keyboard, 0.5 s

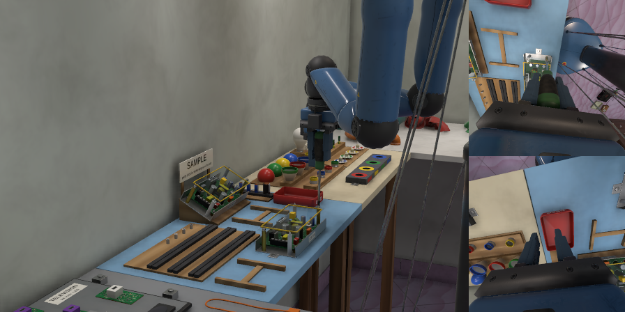R 239 525 2023, 0 100 0, -42 0 -91, 32. L 221 446 1785, 0 100 0, 86 -1 -50, 31. Base. Camera 650, 0 24 97, 100 1 0

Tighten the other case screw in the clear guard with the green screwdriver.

L> a1 f1 e57 x31
